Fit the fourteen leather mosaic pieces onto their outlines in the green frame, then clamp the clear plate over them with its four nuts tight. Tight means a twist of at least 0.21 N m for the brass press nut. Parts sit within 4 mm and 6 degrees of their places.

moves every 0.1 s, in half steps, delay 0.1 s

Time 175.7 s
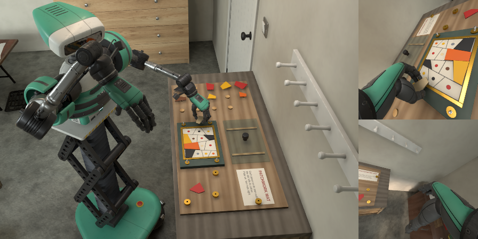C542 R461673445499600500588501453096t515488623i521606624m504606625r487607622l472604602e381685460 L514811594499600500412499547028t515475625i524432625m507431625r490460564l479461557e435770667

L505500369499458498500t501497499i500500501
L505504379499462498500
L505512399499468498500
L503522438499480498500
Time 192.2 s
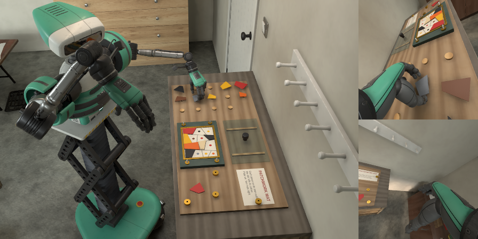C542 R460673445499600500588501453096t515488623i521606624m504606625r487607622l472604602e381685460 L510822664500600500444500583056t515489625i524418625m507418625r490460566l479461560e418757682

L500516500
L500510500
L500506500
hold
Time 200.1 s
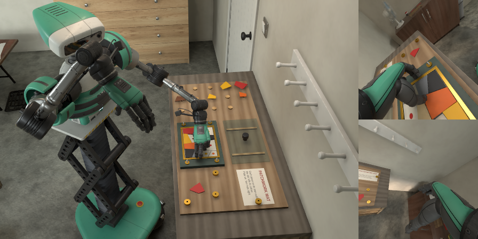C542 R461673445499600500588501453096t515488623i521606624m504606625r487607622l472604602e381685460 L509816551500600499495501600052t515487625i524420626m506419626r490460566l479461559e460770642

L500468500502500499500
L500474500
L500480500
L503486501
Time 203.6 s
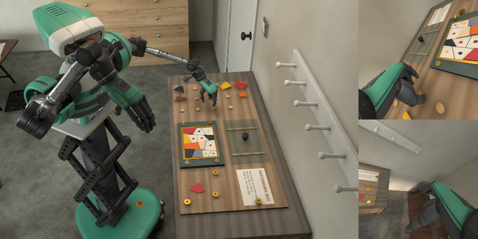C542 R460673445499600500588501453096t515488623i521606624m504606625r487607622l472604602e381685460 L528809639500600500413501549032t515485625i515421625m506457574r490460566l478461560e429752683

L523506633503456501500
L521518617502462499500
L516532593500470500500
L509540555500482500500
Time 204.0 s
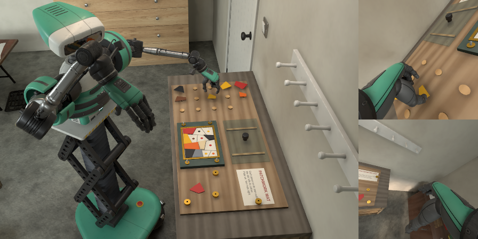C542 R460673445499600500588501453096t515488623i521606624m504606625r487607622l472604602e381685460 L532812663500600500403501524032t515485625i515421625m506457574r490460566l478461560e426754682

L502540521e505506496
L499532503503498501500
L499518498
L499508498
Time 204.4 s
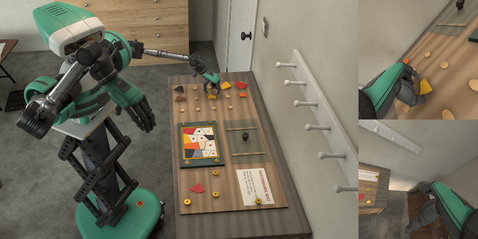C542 R461673445499600500588501453096t515488623i521606624m504606625r487607622l472604602e381685460 L533818665500600500402500521032t515485625i515421625m506457574r490460566l478461560e427755681

hold
hold
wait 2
L502508499500498500500
L502516499
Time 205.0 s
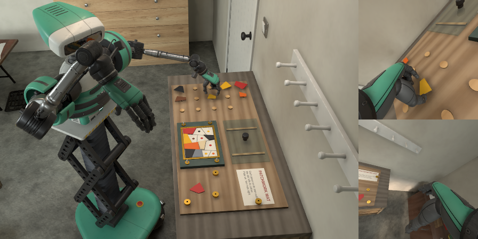C542 R461673445499600500588501453096t515488623i521606624m504606625r487607622l472604602e381685460 L533819665500600500402500521032t515485625i515421625m506457574r490460566l478461560e427755681

L502522499500498500500
L502522499499498498500
L500520500
L498514501
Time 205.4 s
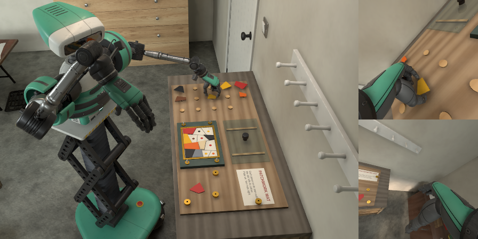C542 R461673445499600500588501453096t515488623i521606624m504606625r487607622l472604602e381685460 L533824665500600500402500519032t515485625i515421625m506457574r490460566l478461560e428757680

hold
hold
hold
Lt500495500i500505500
hold
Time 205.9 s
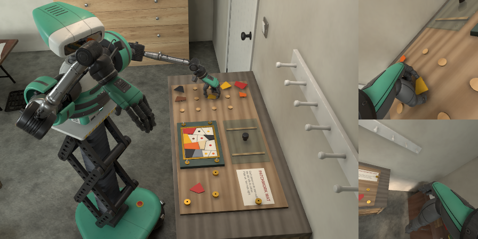C542 R461673445499600500588501453096t515488623i521606624m504606625r487607622l472604602e381685460 L533824665500600500402500519031t515485625i515421625m506457574r490460566l478461560e428757680

Lt500495500i500505500
Lt500496500i500505500
Lt500499500i500503500m500500499r500500499l501500499
Lm500500498r500500498l501500498
hold
Lt500498499r500500498
Li500501499m500500499
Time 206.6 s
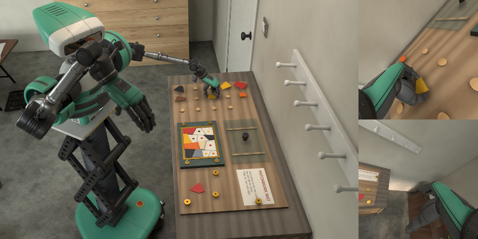C542 R461673445499600500588501453096t515488623i521606624m504606625r487607622l472604602e381685460 L533824665500600500402500519026t515482625i515425626m506457572r490460564l479461558e428757680

hold
hold
L500492500
L500480500
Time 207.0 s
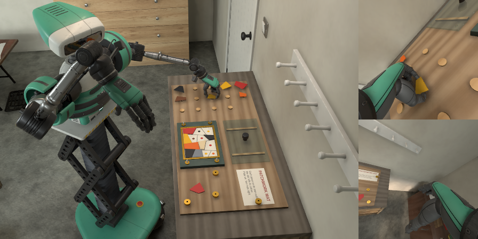C542 R461673445499600500588501453096t515488623i521606624m504606625r487607622l472604602e381685460 L533824665500600500402500519026t515482624i515425625m506457572r490460564l479461558e428757680

L501464497
L500450494500502500500
L496442469498512501500
L492444437499522503500
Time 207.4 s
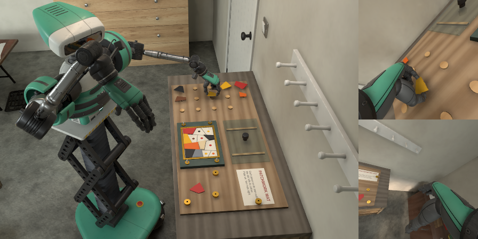C542 R461673445499600500588501453096t515488623i521606624m504606625r487607622l472604602e381685460 L533816664501600500402501520026t515482624i515425625m506457572r490460564l479461558e427755682

L490464400500534500500
L488486380500542500500e525484503
L487498370498546501500
L486500368498548501500
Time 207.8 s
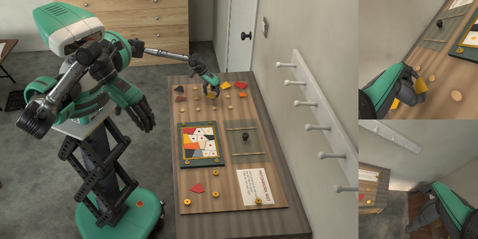C542 R460673445499600500588501453096t515488623i521606624m504606625r487607622l472604602e381685460 L531810643500600500410500544026t515482624i515425625m506457571r490460564l479461558e431752682

L484502369498548501500
L484500369500548500500
L486500368498546501500
L486498368498546501500
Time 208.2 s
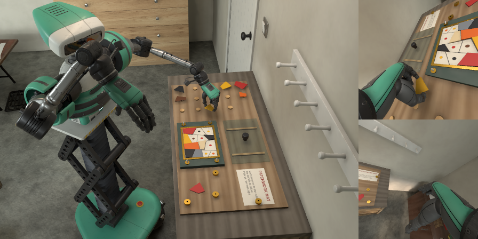C542 R460673445499600500588501453096t515488623i521606624m504606625r487607622l472604602e381685460 L526810613500600501433499574026t515482624i515425625m506457571r490460564l479461558e443750678

L488498369497546499500
L488500367497548499500
L488500367498548501500
L486498368498548501500
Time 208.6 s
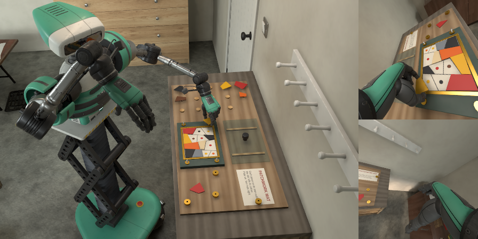C542 R461673445499600500588501453096t515488623i521606624m504606625r487607622l472604602e381685460 L524810589500600500458500591026t515482624i515425625m506457571r490460564l479461558e454760665

L486498368498546501500
L487500370497546499500
L490506383499540498500
L489512403500534500500i500502500l500499499
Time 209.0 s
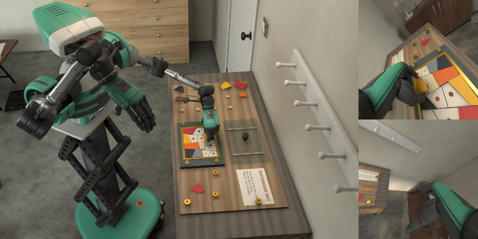C542 R461673445499600500588501453096t515488623i521606624m504606625r487607622l472604602e381685460 L520811559500600500493500600026t515482624i515425625m506457571r490460564l479461558e463766644

L493522440500522500500
L496528474
L499526496
L501516502
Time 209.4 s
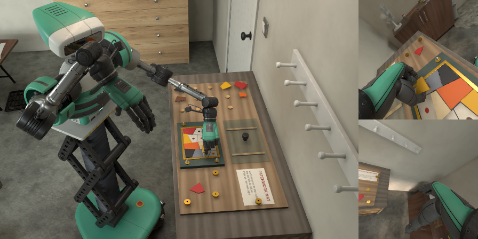C542 R461673445499600500588501453096t515488623i521606624m504606625r487607622l472604602e381685460 L519815551500600501503499600026t515482624i515425625m506457571r490460563l479460557e465768635

L501508502
hold
hold
hold
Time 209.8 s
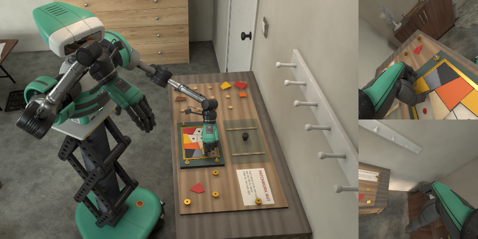C542 R461673445499600500588501453096t515488623i521606624m504606625r487607622l472604602e381685460 L519817551500600500503500600026t515482624i515425625m506457571r490460563l479460557e465768635

hold
hold
L501504502
L503508501
L504508500498498501500
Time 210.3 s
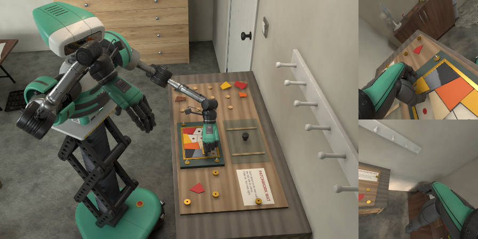C542 R461673445499600500588501453096t515488623i521606624m504606625r487607622l472604602e381685460 L519817551500600500502500600026t515482624i515425625m506457571r490460563l479460557e465768635

L504506500
hold
hold
hold
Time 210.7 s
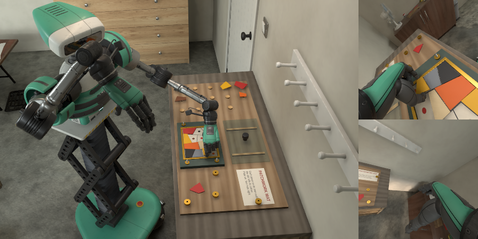C542 R461673445499600500588501453096t515488623i521606624m504606625r487607622l472604602e381685460 L520818551500600499502501600026t515482624i515425625m506457571r490460563l479460557e464768635

Lt500499500
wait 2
Lt500499500i500501500
Lt500499500i500499500
Lt500501500
Lt500502500i500498500
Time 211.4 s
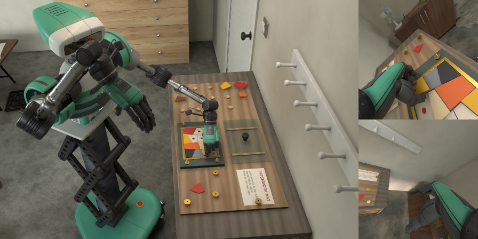C542 R461673445499600500588501453096t515488623i521606624m504606625r487607622l472604602e381685460 L520818551500600499502501600026t515482624i515424625m506457571r490460563l479460557e464768635

Li500498500
Lt500502500m500500501r500500501l500500501
Lm500500502
Li500499500r500500502l500500501
Ll500500501
Lm500500501
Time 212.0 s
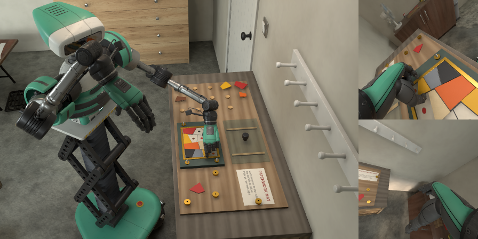C542 R461673445499600500588501453096t515488623i521606624m504606625r487607622l472604602e381685460 L520818551500600499502501600030t514484624i515422625m506457574r490460566l479461559e464768635

hold
Ll501501501
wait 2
Le495508493
Le486518486
Le480526478
L500498500e480524476
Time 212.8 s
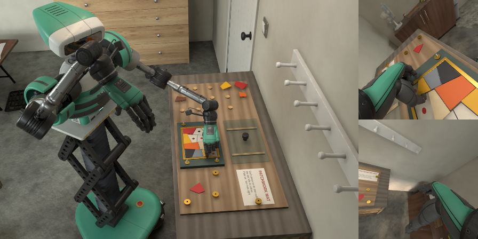C542 R461673445499600500588501453096t515488623i521606624m504606625r487607622l472604602e381685460 L520818551500600499502501600030t514484624i515422625m506457574r490460566l479461559e462771633

Le487516484
hold
hold
hold
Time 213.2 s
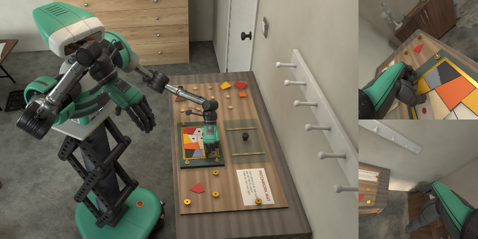C542 R460673445499600500588501453096t515488623i521606624m504606625r487607622l472604602e381685460 L520818551500600499502501600030t514484624i515422625m506457574r490460566l479461559e460774630

L500492500t500505500i500496500
L500482500t500509500i500492500
L498466505500498500500
L493456516502494499500
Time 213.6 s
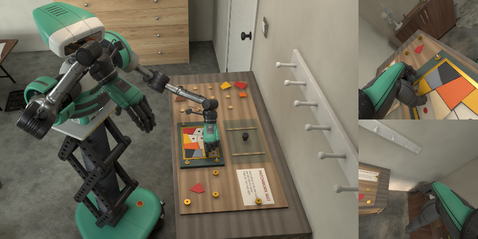C542 R461673445499600500588501453096t515488623i521606624m504606625r487607622l472604602e381685460 L520814552500600499501501600042t514492624i515414625m506457574r490460566l479461559e461773631

L484464552502480499500
L475478588500466500500
L464490614500458500500
L461494623500454500500e416496613
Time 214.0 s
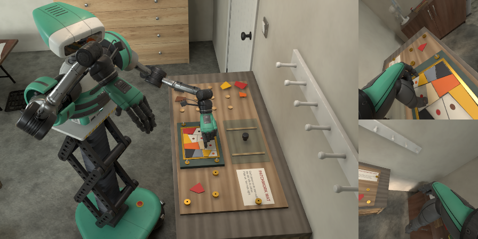C542 R461673445499600500588501453096t515488623i521606624m504606625r487607622l472604602e381685460 L516810567501600500480500598043t515493624i515414625m506457574r490460566l479461559e453773648

L460498626500452500500e406488604
L460500626500452500500e400480594
L461500623500452500500e393478577
L462500625501452502500e388482558
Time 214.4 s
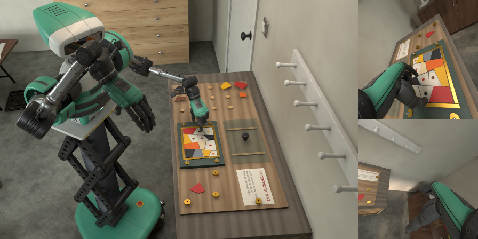C542 R460673445499600500588501453096t515488623i521606624m504606625r487607622l472604602e381685460 L508809593501600499449502586043t515493624i515414625m506457574r490460566l479461559e432770668

L464500626501452502500e384488538
L467500627503452501500e385490520
L468502629503452501500
L470502630503452501500
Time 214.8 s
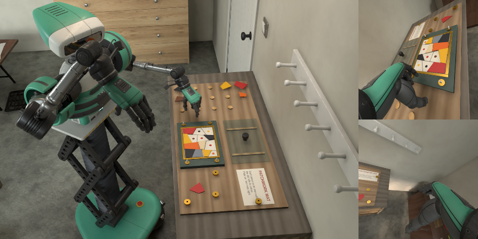C542 R460673445499600500588501453096t515488623i521606624m504606625r487607622l472604602e381685460 L501809619501600499423502564043t515493624i515414625m506457574r490460566l479461559e408768674

L471502632503452501500
L470502630503452501500
L463502629501450502500
L457504623500452500500
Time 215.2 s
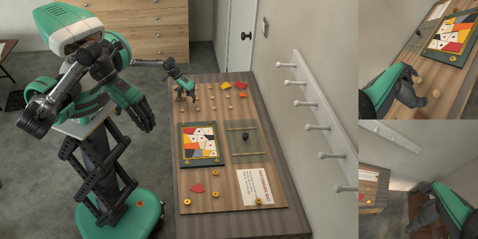C542 R461673445499600500588501453096t515488623i521606624m504606625r487607622l472604602e381685460 L495809645501600499406501534043t515493624i515414625m506457574r490460566l479461559e390766671

L457518603502458499500
L465534579503468501500
L479542545501482502500
L492538518501492502500
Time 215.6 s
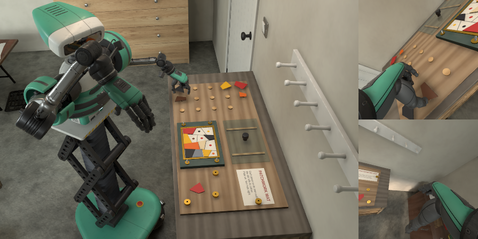C542 R460673445499600500588501453096t515488623i521606624m504606625r487607622l472604602e381685460 L488814662501600500401501512043t515493624i515414625m506457574r490460566l479461559e380765665

L499530503
L499518498
L500508500
hold
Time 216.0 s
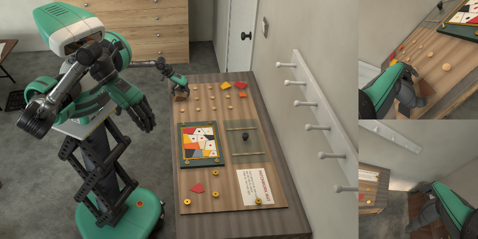C542 R461673445499600500588501453096t515488623i521606624m504606625r487607622l472604602e381685460 L488819662500600500401500511043t515493624i515414625m506457574r490460566l479461559e380766664

L500500500
hold
hold
L500506500500498500500
L501514497500496500500
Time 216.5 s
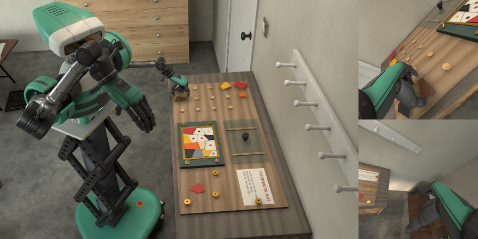C542 R461673445499600500588501453096t515488623i521606624m504606625r487607622l472604602e381685460 L488819662500600500401500511043t515493624i515414625m506457574r490460566l479461559e380767664

L501522497
L502524499500498500500
L500520500
L500514500
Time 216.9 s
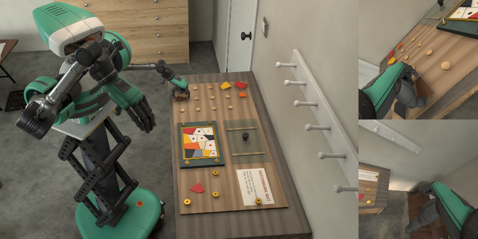C542 R460673445499600500588501453096t515488623i521606624m504606625r487607622l472604602e381685460 L489824662500600500400500509043t515493624i515414625m506457574r490460566l479461559e381768663

hold
hold
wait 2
Lt500496500i500504500
Lt500493500i500506500
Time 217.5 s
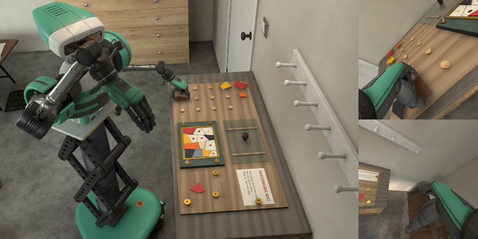C542 R460673445499600500588501453096t515488623i521606624m504606625r487607622l472604602e381685460 L489825662500600500400500509043t515493624i515414625m506457574r490460566l479461559e381768663

Li500506500
Lt501500500i500501500
Lt501499500i501503500m500500499l500500499
Lr500500499
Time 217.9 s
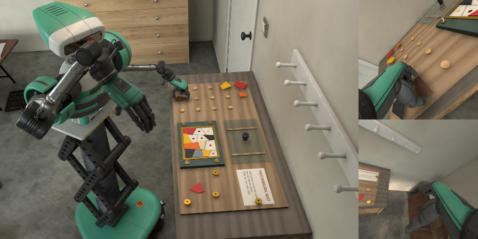C542 R460673445499600500588501453096t515488623i521606624m504606625r487607622l472604602e381685460 L489825662500600500400500509038t515490624i515418625m506457574r490460566l479461559e381768663

Lt499498500m500500498r500500498l500500498
Lt499497500i500502500
Lr500499499
Lm500500499
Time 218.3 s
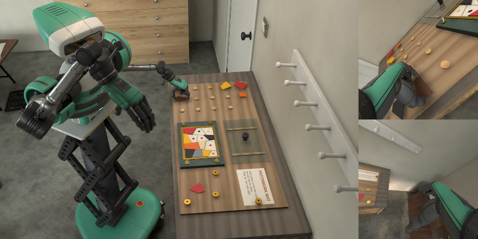C542 R460673445499600500588501453096t515488623i521606624m504606625r487607622l472604602e381685460 L489825662500600500400500509037t514490624i515418625m506457572r490460564l479461557e381768663

L500492500t501498500
L500482500
L500466500
L500452494500502500500
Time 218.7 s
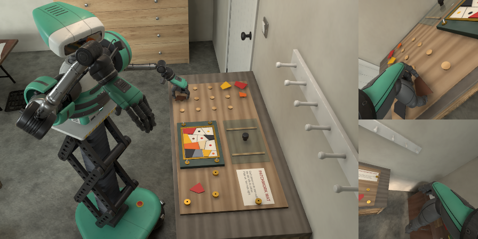C542 R461673445499600500588501453096t515488623i521606624m504606625r487607622l472604602e381685460 L489821662500600500400500509037t515490624i515418625m506457571r490459564l479461557e381768663

L508442471500516500500
L519442441500532500500
L530462408500550500500
L534486385501560502500
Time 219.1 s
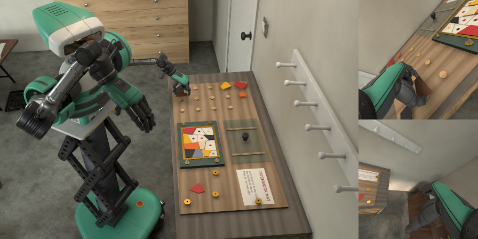C542 R460673445499600500588501453096t515488623i521606624m504606625r487607622l472604602e381685460 L493810648501600501406500534037t515490624i515418625m506457571r490459564l479461557e386765669

L528500372499564503500
L521502369498564501500
L516502369498564501500
L516500369498564501500
